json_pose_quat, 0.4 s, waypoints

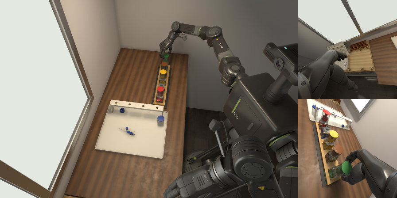R 161 -763 162, 0 0 -100, 94 33 0, 37, tips 15 20 124, 23 73 125, 6 71 125, -10 43 56, -22 42 51. L 478 234 561, 0 0 -100, -100 0 0, 96, tips 15 12 123, 21 -106 124, 4 -106 125, -13 -107 122, -28 -104 102. Base. Camera 618 339 1154, -17 -59 -79, -96 28 0
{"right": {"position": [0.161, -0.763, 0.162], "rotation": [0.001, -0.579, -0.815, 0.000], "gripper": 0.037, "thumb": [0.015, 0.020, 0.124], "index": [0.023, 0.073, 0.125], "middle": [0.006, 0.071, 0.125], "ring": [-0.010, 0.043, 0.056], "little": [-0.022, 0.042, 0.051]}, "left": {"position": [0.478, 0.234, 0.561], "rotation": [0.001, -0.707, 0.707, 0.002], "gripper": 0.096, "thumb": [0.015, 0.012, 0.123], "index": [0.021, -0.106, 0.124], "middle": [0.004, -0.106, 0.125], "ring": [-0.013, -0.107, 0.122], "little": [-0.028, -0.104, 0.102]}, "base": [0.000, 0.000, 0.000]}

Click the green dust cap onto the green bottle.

{"right": {"position": [0.161, -0.764, 0.152], "rotation": [-0.002, -0.575, -0.818, 0.001], "gripper": 0.022, "thumb": [0.018, 0.052, 0.114], "index": [0.021, 0.056, 0.121], "middle": [0.006, 0.056, 0.119], "ring": [-0.011, 0.044, 0.055], "little": [-0.021, 0.041, 0.052]}, "left": {"position": [0.478, 0.234, 0.560], "rotation": [0.000, -0.707, 0.707, 0.001]}}
